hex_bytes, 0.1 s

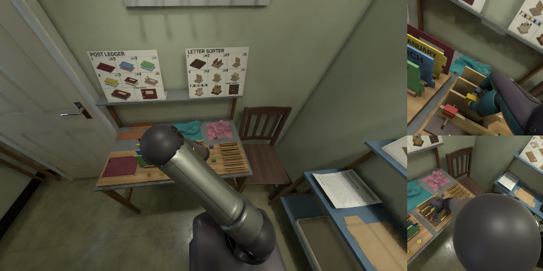R -85 721 503, -24 96 12, -12 -16 98, 2, tips 15 34 125, 16 57 126, 7 45 65, -10 43 57, -22 41 52. Base. Camera 867, 0 75 67, 100 0 0

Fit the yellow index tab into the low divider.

7FB7FF8047F387F7F7FED800800800800800800800800800800800800800800800800800800
